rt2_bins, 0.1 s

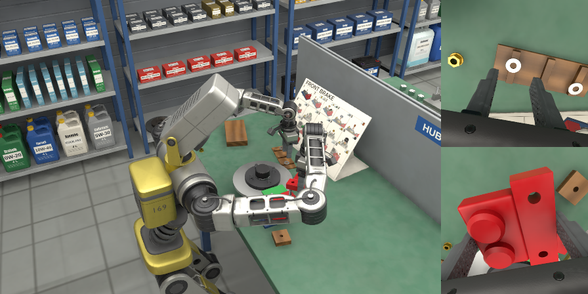R 453 -125 175, -5 1 -100, -80 -60 4, 90. L 558 179 73, 0 0 -100, 18 98 0, 40. Base. Camera -223 -1075 1149, 29 76 -58, 92 -39 -5

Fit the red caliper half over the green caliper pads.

0 118 134 127 129 130 155 70 128 128 128 128 128 128 163 128 128 128
